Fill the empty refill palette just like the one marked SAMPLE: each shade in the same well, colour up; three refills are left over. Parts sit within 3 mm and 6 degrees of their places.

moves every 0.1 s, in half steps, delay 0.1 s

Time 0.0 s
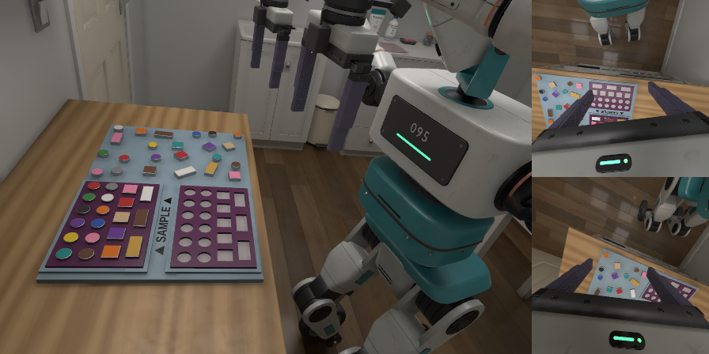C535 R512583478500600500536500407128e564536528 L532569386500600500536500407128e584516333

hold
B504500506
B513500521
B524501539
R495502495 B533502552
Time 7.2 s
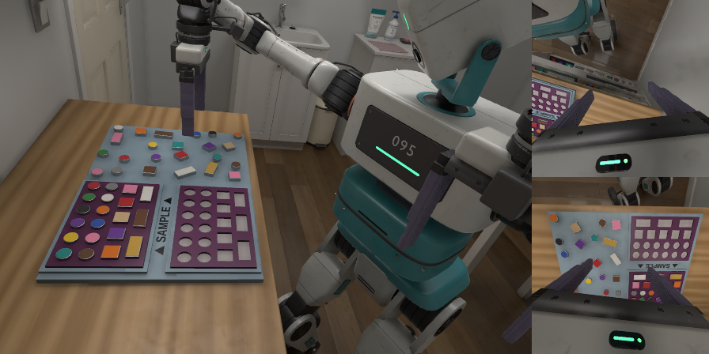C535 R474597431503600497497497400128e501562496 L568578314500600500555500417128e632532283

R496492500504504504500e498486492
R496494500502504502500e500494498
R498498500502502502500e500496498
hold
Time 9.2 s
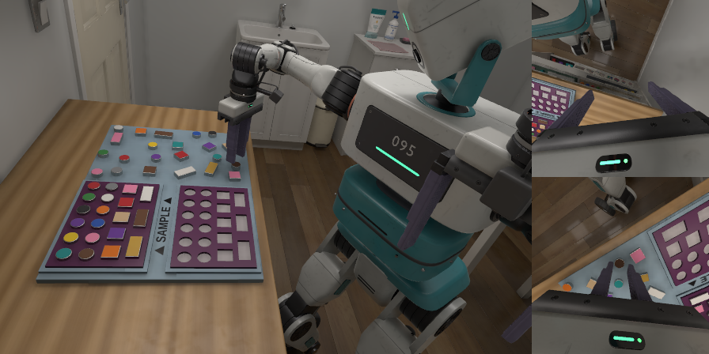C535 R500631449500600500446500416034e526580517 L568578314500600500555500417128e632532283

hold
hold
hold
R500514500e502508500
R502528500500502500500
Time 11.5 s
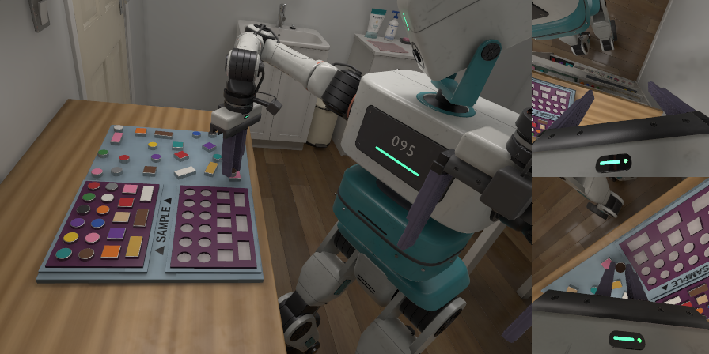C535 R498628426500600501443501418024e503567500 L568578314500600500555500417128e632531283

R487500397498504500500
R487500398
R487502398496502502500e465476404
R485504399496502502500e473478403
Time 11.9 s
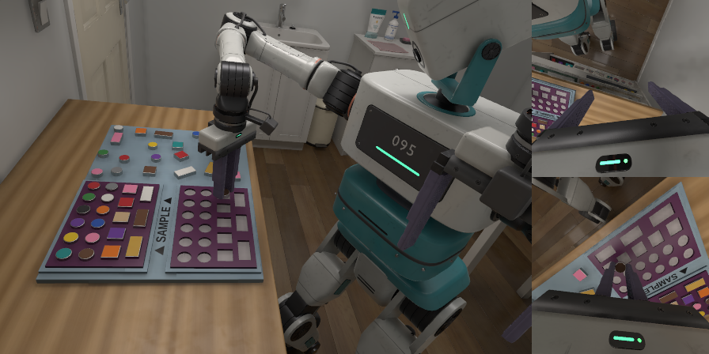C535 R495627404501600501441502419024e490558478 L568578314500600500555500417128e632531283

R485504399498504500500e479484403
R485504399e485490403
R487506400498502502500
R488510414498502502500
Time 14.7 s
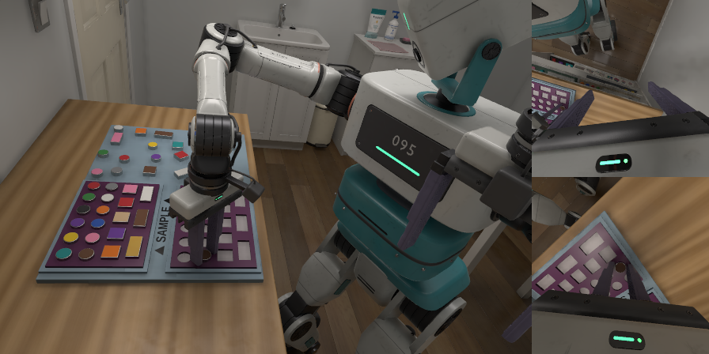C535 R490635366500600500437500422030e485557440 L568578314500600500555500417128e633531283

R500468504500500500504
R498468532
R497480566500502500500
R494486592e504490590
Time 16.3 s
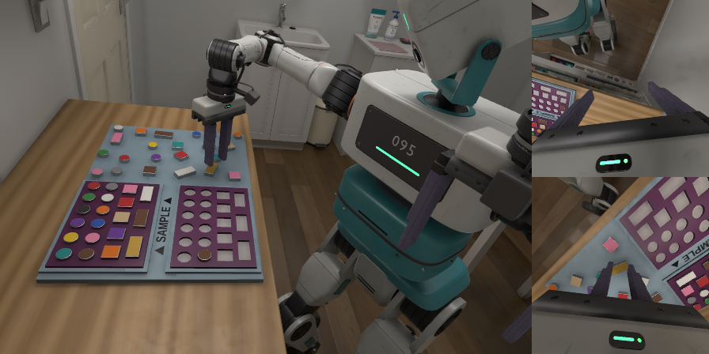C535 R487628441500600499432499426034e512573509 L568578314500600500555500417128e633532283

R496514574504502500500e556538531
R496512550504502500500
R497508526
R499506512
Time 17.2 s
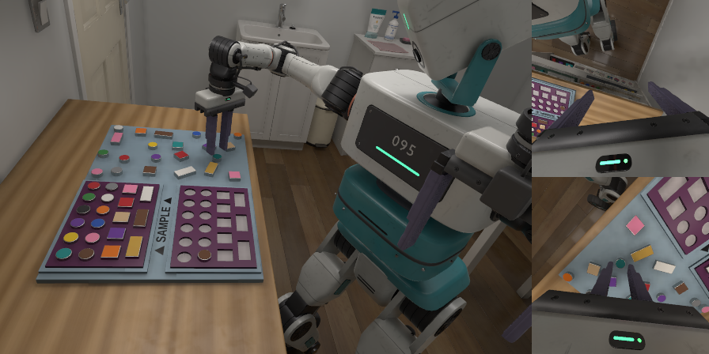C535 R487631456500600500431500427034e526582517 L568578314500600500555500417128e633532283

R498526500
R500516500500500500483
hold
R500502500
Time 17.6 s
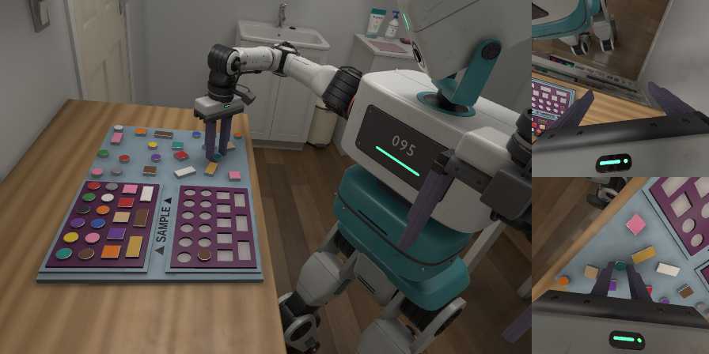C535 R486636456500600500431500428034e527582518 L568578314500600500555500417128e633531283

R500500500500498500500
hold
hold
hold
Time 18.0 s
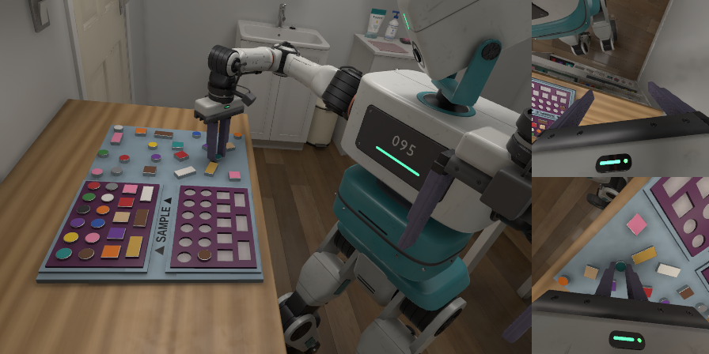C535 R487636456500600500431500427025e527582518 L568578314500600500555500417128e632532283

hold
R500482496500500500490
R500466490
R496464466
R495470440500498500500
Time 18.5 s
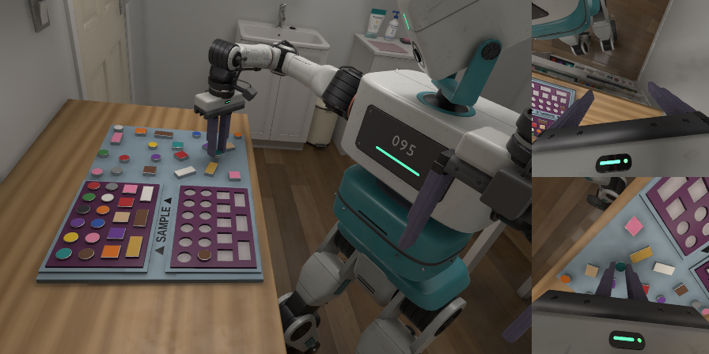C535 R486632454500600500431500427025e526581517 L568578314500600500555500417128e632532283

R494482418
R494492406498498500500
R493496402498496500500
R495496402e433450429
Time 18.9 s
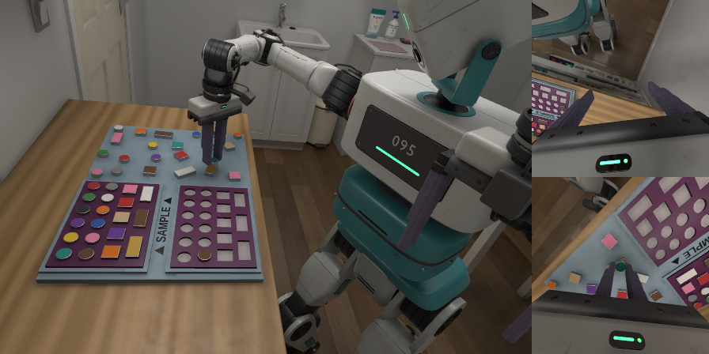C535 R485628436500600501433500426025e511572508 L568578314500600500555500417128e632531283

R493496402498498500500
R493496402498498500500
R493500400498498500500
R493500400498496500500
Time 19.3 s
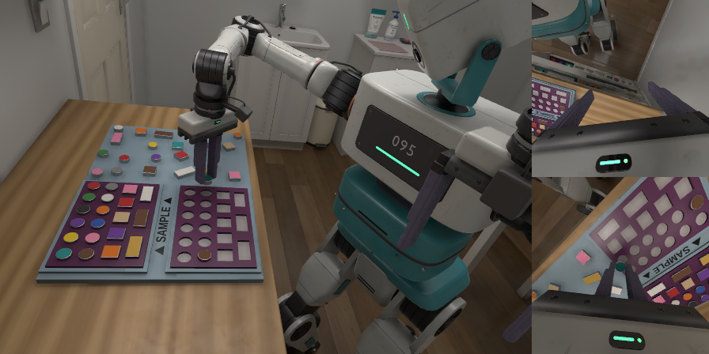C535 R484627417500600501434501425025e497562491 L568578314500600500555500417128e632531283

R493500400
R493502402
R493504402498498502500e476484407
R491504402498496502500e484482407
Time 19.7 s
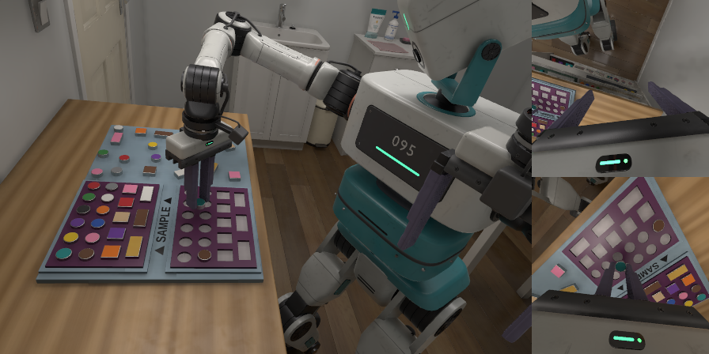C535 R483628396500600501435501424025e488557470 L568578314500600500555500417128e632531283

R491504402
R491506404498498500500
R494508416498496500500
R495512436
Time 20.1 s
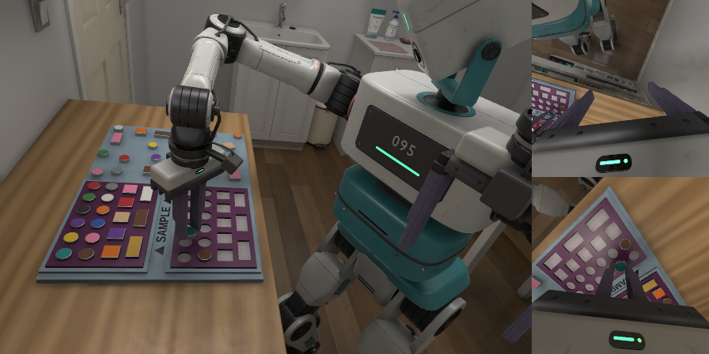C535 R481629375500600501437501423025e485555449 L568578314500600500555500417128e632532283

R496518462
R497520484
R498514496
hold
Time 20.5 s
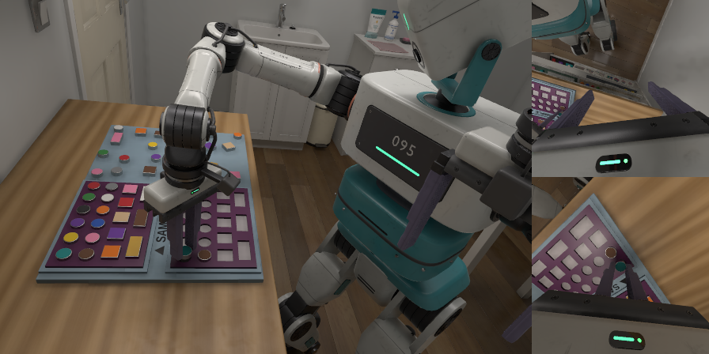C535 R481633365500600500438500422025e485557439 L568578314500600500555500417128e632532283

hold
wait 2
R500508500
R500514500
R500512500
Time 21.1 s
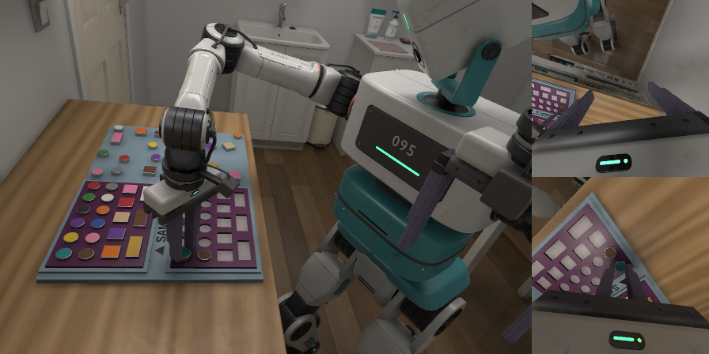C535 R480634365500600500438500422025e485557439 L568578314500600500555500417128e632532283

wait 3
R500500500500500500510
R500500500500500500506
hold
hold
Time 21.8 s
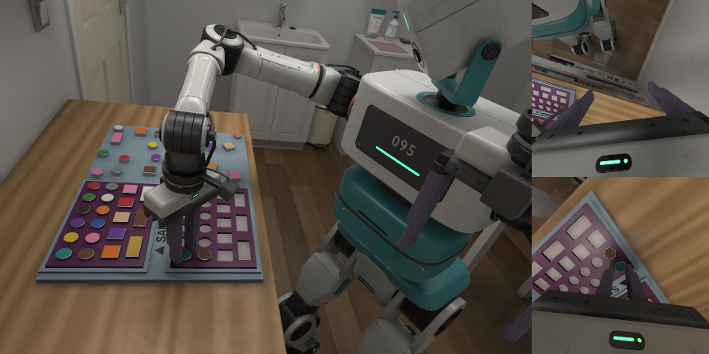C535 R480635365500600500438500422025e485558439 L568578314500600500555500417128e633532283

hold
hold
hold
hold
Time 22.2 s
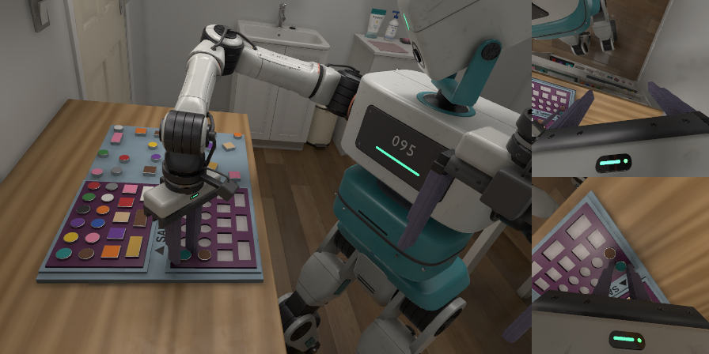C535 R480635365500600500438500422031e485558439 L568578314500600500555500417128e633532283

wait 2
R500484500
R496468504500500500503
R477468521500504500500
R456478540500508500500
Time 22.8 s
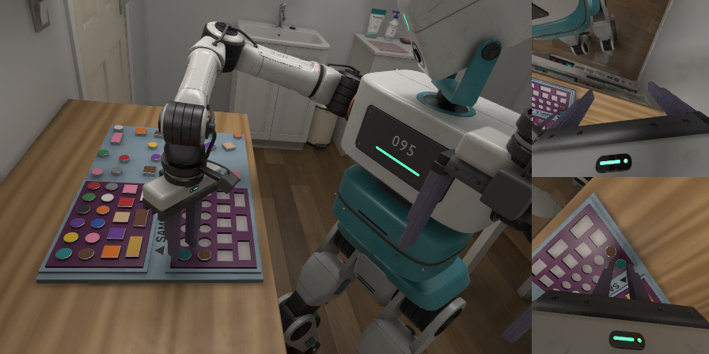C535 R480631366500600500437500422031e485557440 L568578314500600500555500417128e632532283

R439488559500512500500
R427492568500512500500e501496554
R423494572500512500500e503498554
R423494570500512500500
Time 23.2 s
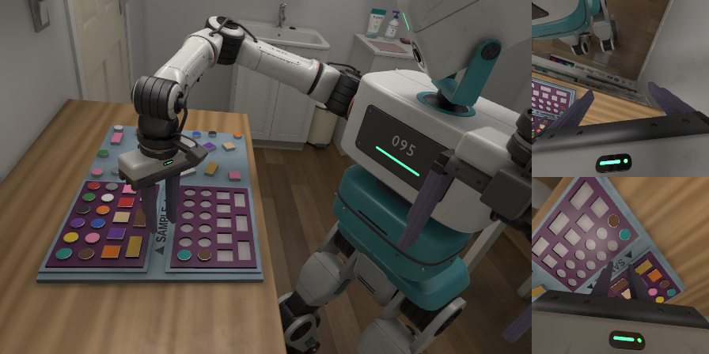C535 R468628377500600500432500427034e485556450 L568578314500600500555500417128e633532283

R425498572502512500500
R425498572502512500500
R423500570500510502500
R423502570500510502500
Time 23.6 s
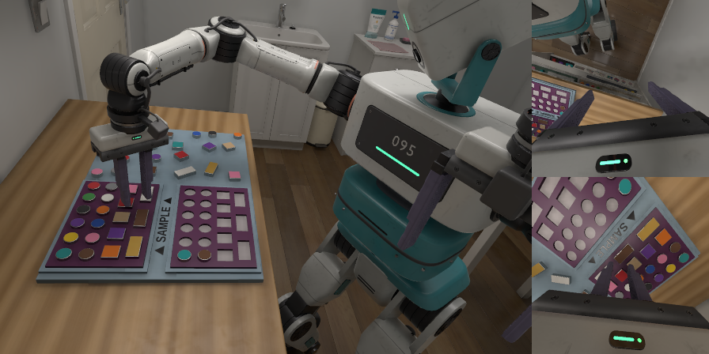C535 R449627394501600500425500434034e485558459 L568578314500600500555500417128e633532283

R423502570500512502500
R423502570500512500500
R425504572502512500500
R427506570502512502500
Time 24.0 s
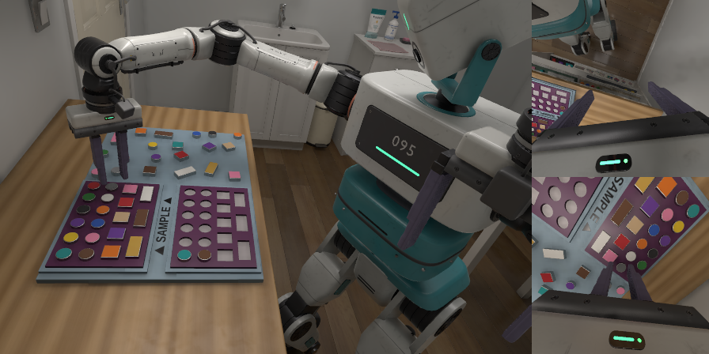C535 R434628408500600499420500440034e485561463 L568578314500600500555500417128e633532283

R437510559500510502500
R448512547500510502500
R465512528
R483510513502502502500
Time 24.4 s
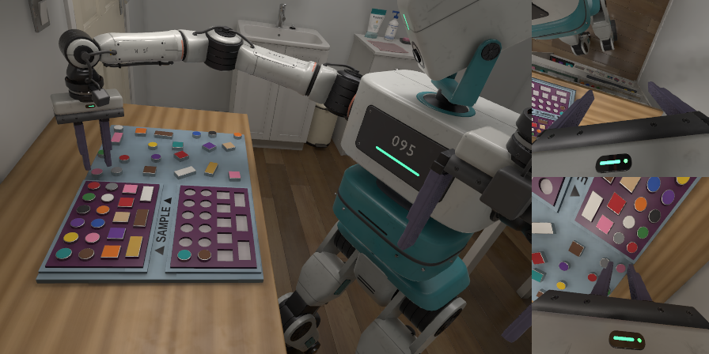C535 R420630422501600499415500447034e484563460 L568578314500600500555500417128e633532283

R494506506
hold
hold
hold
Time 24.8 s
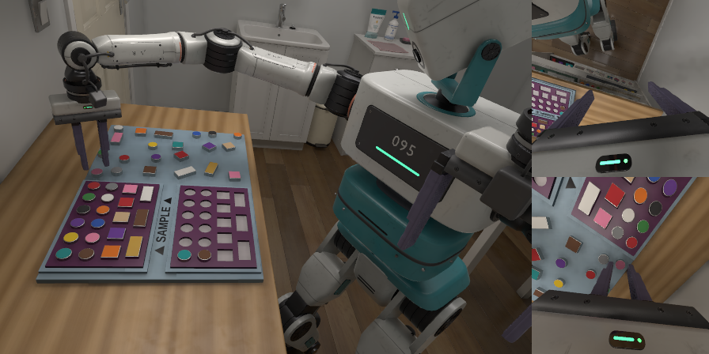C535 R418631423500600500415500447034e484564459 L568578314500600500555500417128e633532283

R500514500
R500528500
R500528500
R500516500500498500483
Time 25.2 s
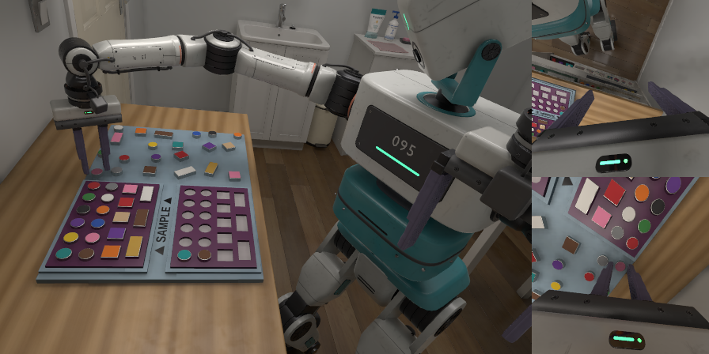C535 R418635423500600500415500447034e484566460 L568578314500600500555500417128e633532283

R500506500500500500500
hold
R500500500
Re502494502
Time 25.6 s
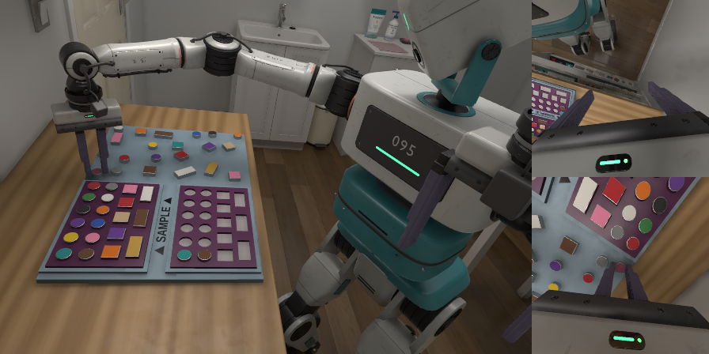C535 R418636423500600500415500447025e484566459 L568578314500600500555500417128e632532283

hold
hold
hold
hold
R504482498
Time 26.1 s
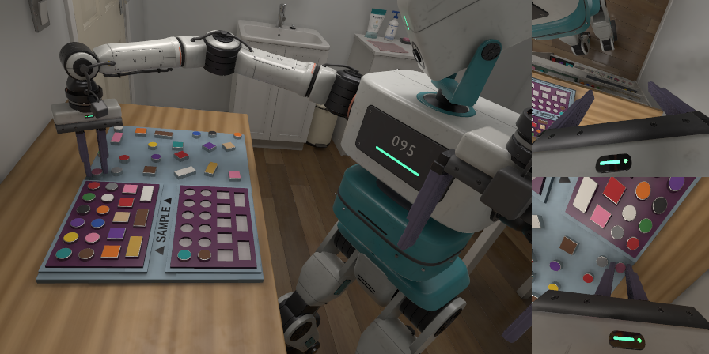C535 R418636423500600500415500447025e484566460 L568578314500600500555500417128e632532283

R510466494
R529462481500496500500
R552470465500492500500
R572480453500488500500
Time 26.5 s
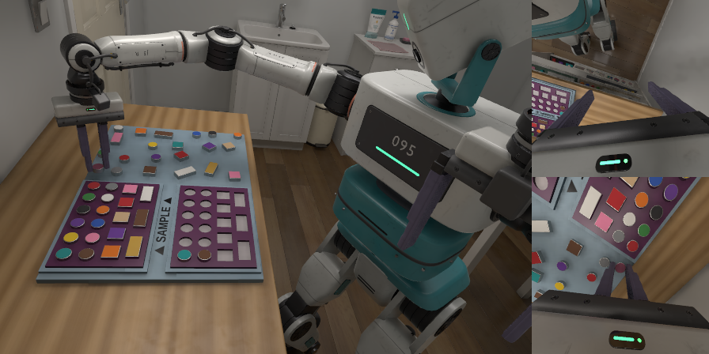C535 R421631421500600500416500447025e485563462 L568578314500600500555500417128e632532283

R582490446500488498500
R587494442500488498500e505486512
R589496442500488498500e504486506
R587498442500490498500e502490500
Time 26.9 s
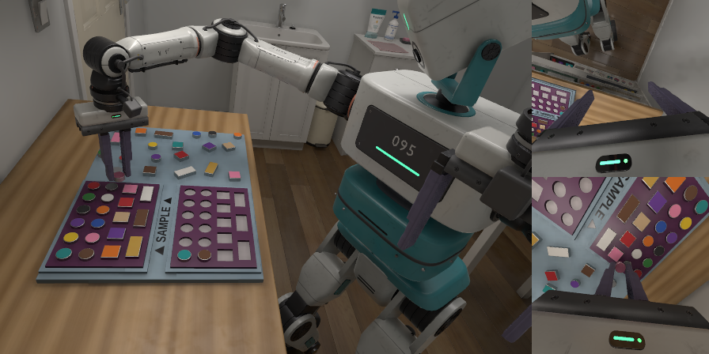C535 R438628410499600501421499439025e487560467 L568578314500600500555500417128e632531283

R587500442498490498500e500490492
R587500440498488498500
R587502442500488498500
R587504442500488498500
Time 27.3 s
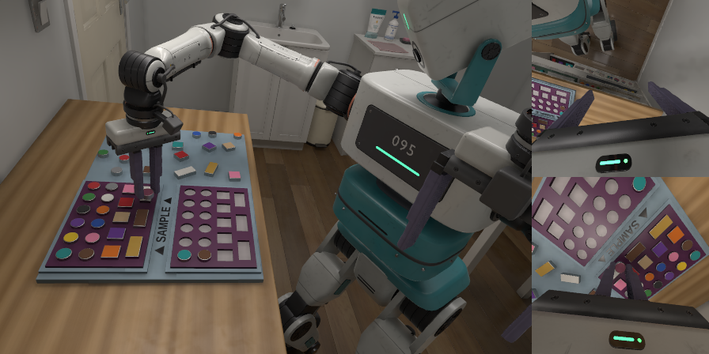C535 R457627397499600500426499433025e487557466 L568578314500600500555500417128e632532283

R587506442500488498500
R585504442500488498500
R583506444500488498500
R574510452500490498500e498490456
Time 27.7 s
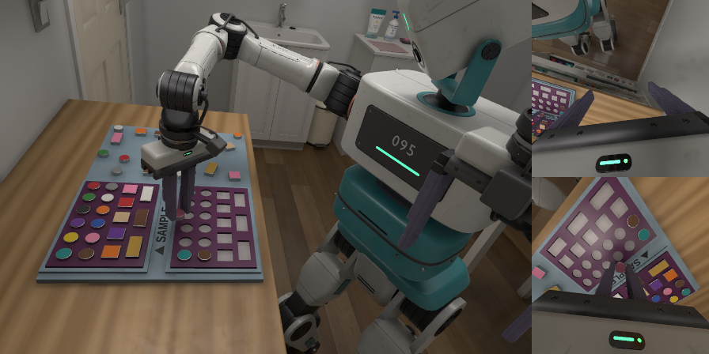C535 R476628384499600501432500426025e485556458 L568578314500600500555500417128e632531283

R556512461498490498500
R533516476
R516522489
R504514498500498500500
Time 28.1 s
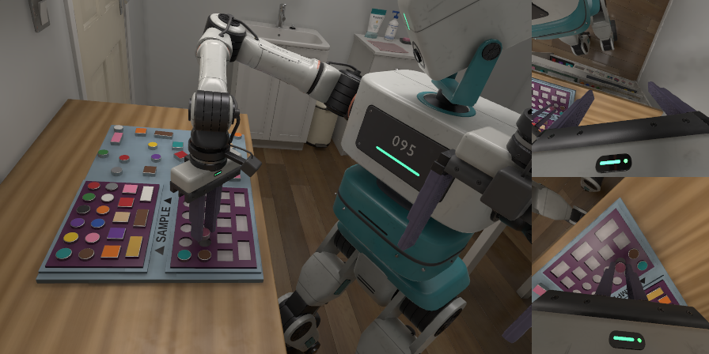C535 R489631376500600500437500422025e485555450 L568578314500600500555500417128e632531283

hold
R500500500
hold
R500502500
R500508500
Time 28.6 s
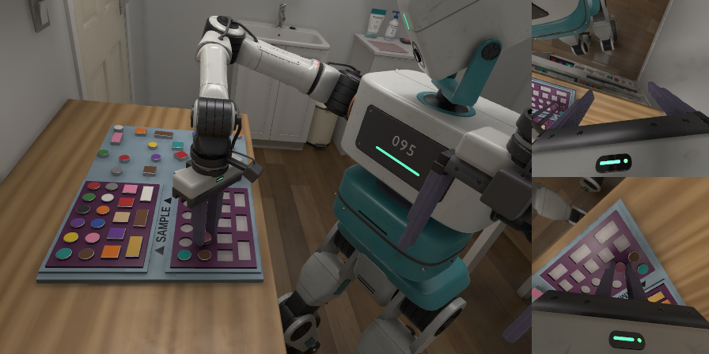C535 R489633375500600500438500422025e485556450 L568578314500600500555500417128e633532283

R500514500
R500512500
hold
hold
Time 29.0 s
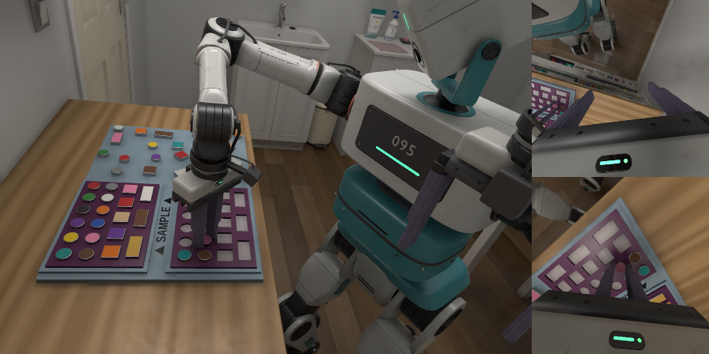C535 R489635375500600500438500422025e485557449 L568578314500600500555500417128e633532283

R500500500500500500510
R500500500500500500506
hold
hold
hold
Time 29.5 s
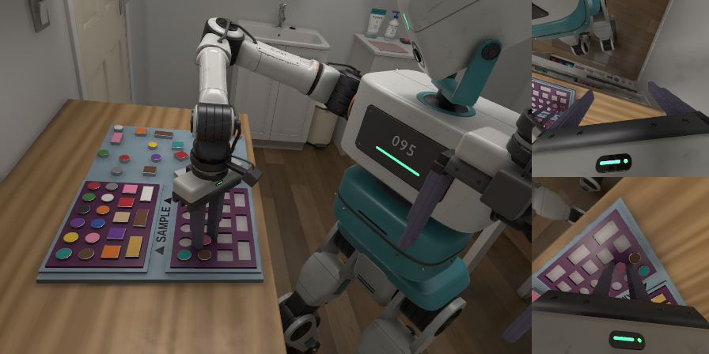C535 R489635375500600500438500421031e485557449 L568578314500600500555500417128e633532283

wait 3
R500482500
R496468504500500500503
R483468527
R471478555
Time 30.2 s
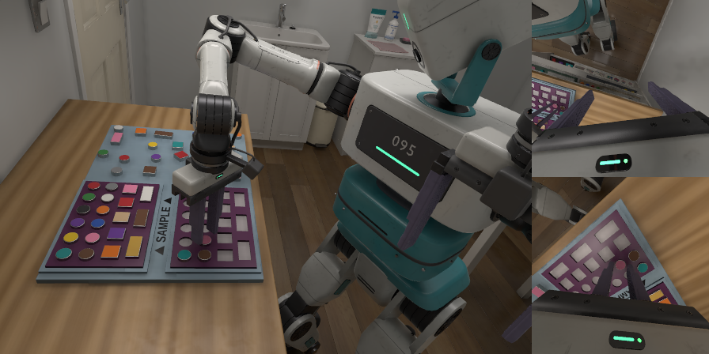C535 R489631376500600500438500421031e485556450 L568578314500600500555500417128e632532283

R458488576
R450494588e514508585
R448496593e520506585
R448494593
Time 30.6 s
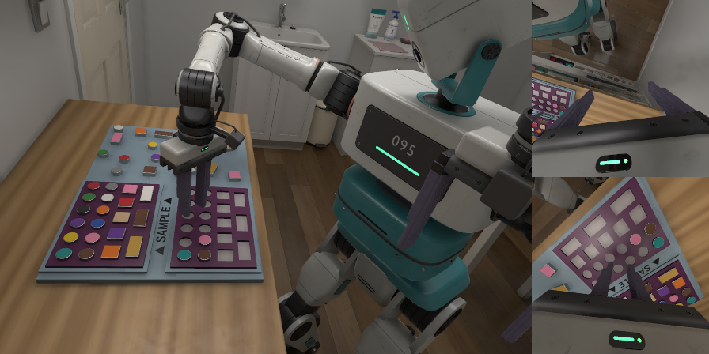C535 R479628393500600500438500421034e487557466 L568578314500600500555500417128e633532283

R448496593
R448498593
R448498593
R448500593
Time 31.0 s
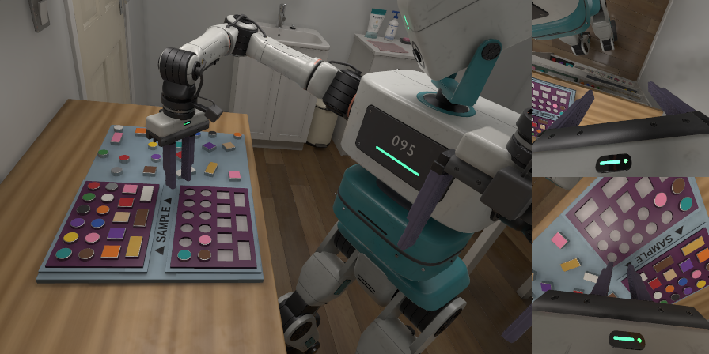C535 R468627414500600499438500421034e492561483 L568578314500600500555500417128e633532283

R446502591
R448502593
R448502593
R448504593
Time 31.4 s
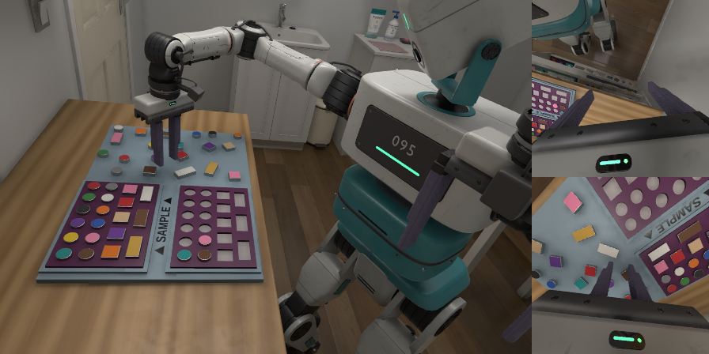C535 R458627431500600499438500421034e499565494 L568578314500600500555500417128e633532283

R446504591
R448506591e517506519
R458510578e513502513
R467512560
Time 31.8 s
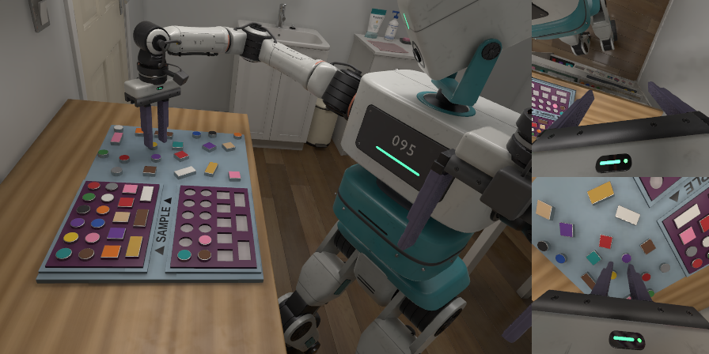C535 R445629454500600500438500421034e503568500 L568578314500600500555500417128e633531283

R478510537
R487508521
R494506508
hold
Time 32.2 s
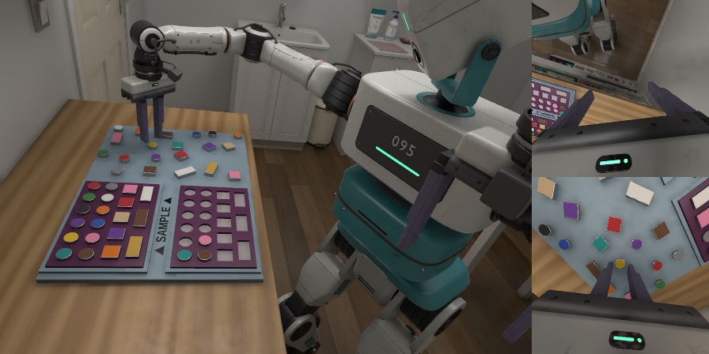C535 R441631461500600500438500421034e504569501 L568578314500600500555500417128e633532283

R500500500
hold
R500502500
R500516498500502500500
R502528498
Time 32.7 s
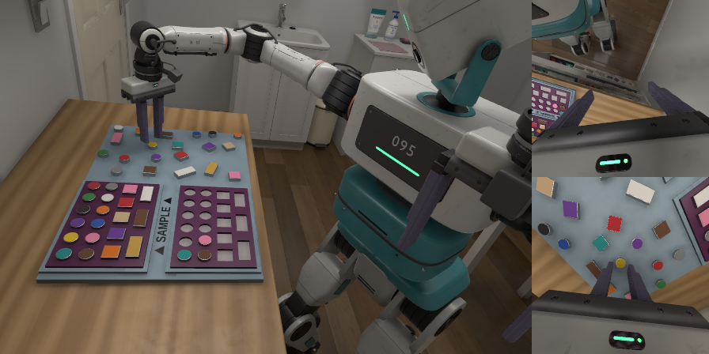C535 R441631461500600500438500422034e504569501 L568578314500600500555500417128e632532283

R502524500500502500500
R500514500500500500483
R500506500
hold
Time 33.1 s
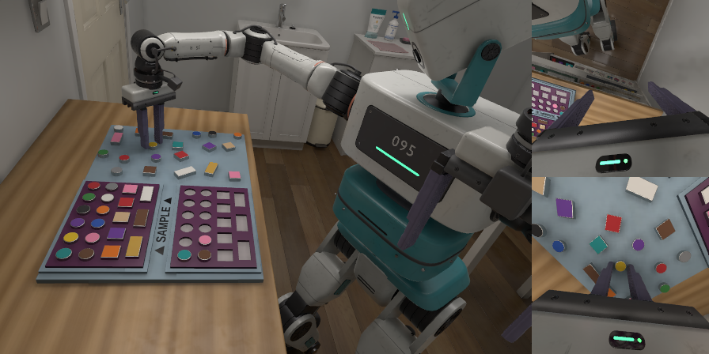C535 R441636461500600500437500422034e504570502 L568578314500600500555500417128e632532283

hold
hold
hold
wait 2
R502484496
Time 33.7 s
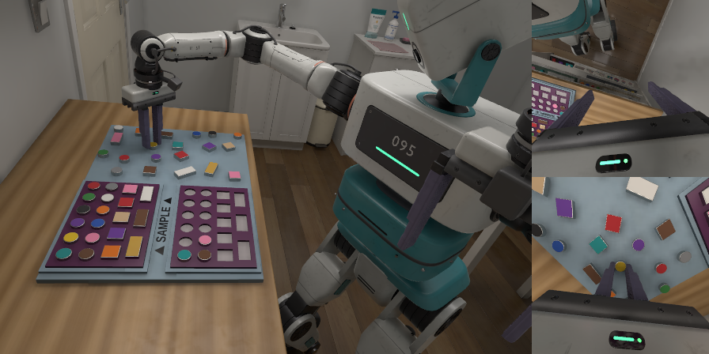C535 R441636461500600500437500422025e504570502 L568578314500600500555500417128e632532283

R506466490500500500490
R514462467
R523470445
R532482424
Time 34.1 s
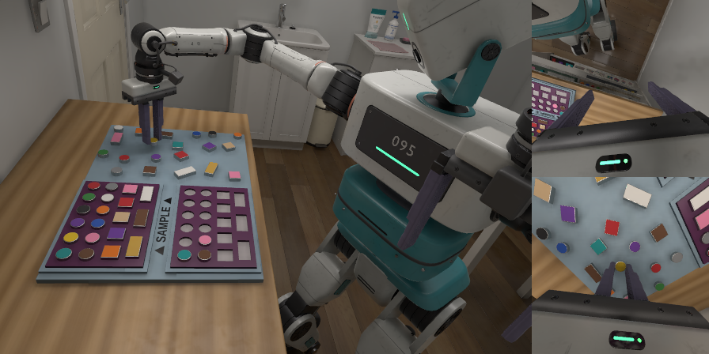C535 R442631459500600500437500422025e504569501 L568578314500600500555500417128e632532283

R540490412
R542496408e479480471
R542496406
R540496406
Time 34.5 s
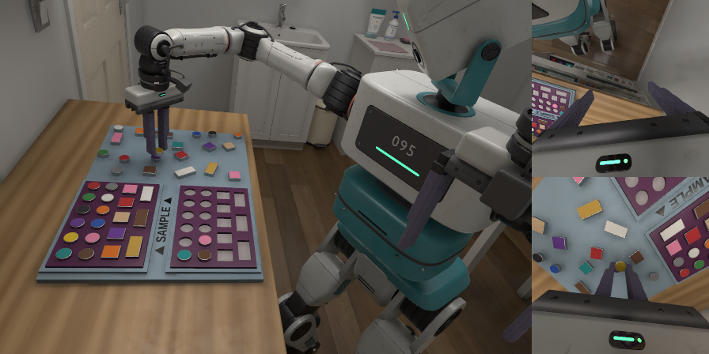C535 R451628440500600501437501422025e500566496 L568578314500600500555500417128e632532283

R542498408
R542500408
R542500406
R540500406e473480439
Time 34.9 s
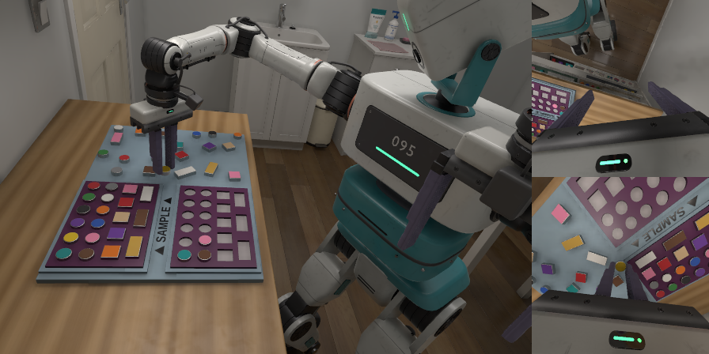C535 R460627419500600501437501422025e494562486 L568578314500600500555500417128e632532283

R540502408498498500500e475478433
R542504408e479480433
R542504408
R540504408
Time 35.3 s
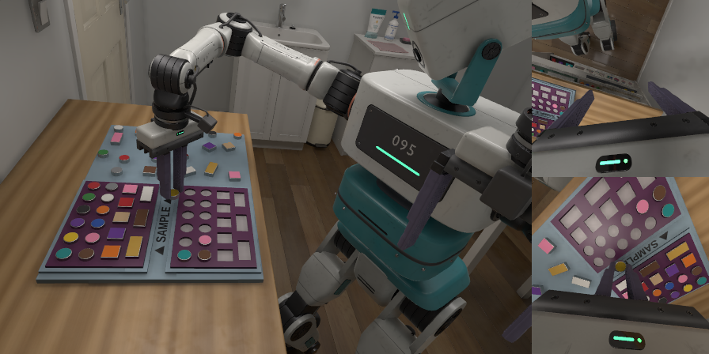C535 R469628399500600501438500422025e488558471 L568578314500600500555500417128e632531283

R538506408
R534508422
R527512441
R516516463
